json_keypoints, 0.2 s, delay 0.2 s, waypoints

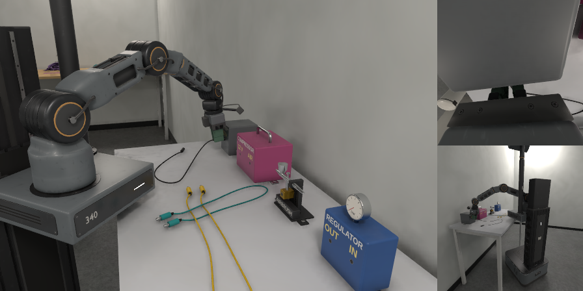R 182 617 63, 12 10 -99, 66 -75 0, 11. Base. Camera 710 -530 469, -39 86 -33, 91 42 0
{"arm": {"points": [167.7, 604.7, 181.6, 171.5, 628.3, 63.0, 191.8, 605.3, 63.1]}, "base": [0.0, 0.0, 0.000]}

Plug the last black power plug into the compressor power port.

{"arm": {"points": [162.7, 600.0, 187.6, 159.6, 629.2, 68.7, 191.8, 592.9, 68.9]}, "base": [-0.2, 0.0, 0.001]}
